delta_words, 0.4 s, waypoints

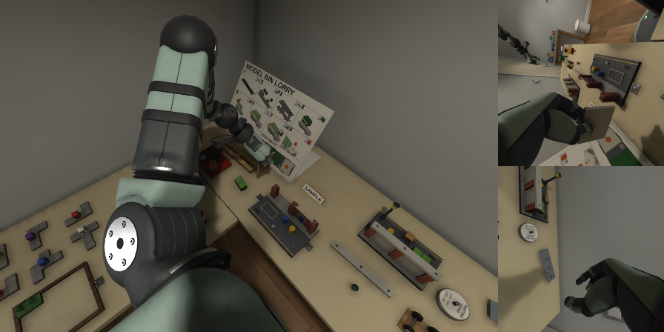R 578 459 -107, 43 88 -19, 42 -1 91, 15, tips 13 20 105, 13 59 105, 5 36 63, -9 34 55. L 54 573 455, 39 87 29, -61 1 79, 0, tips 13 -32 104, 19 -45 105, 5 -44 105, -8 -35 47. Base. Head 50 53. Camera 1570, 0 80 60, 100 0 0

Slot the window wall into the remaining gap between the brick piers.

R right 0 tipaway 0 close 1t500500500i500499500m500500500r500500500 L right 18 up 4 near 26 cw 26t506465478i496518491m499519488r500500500 B500500500 E499500
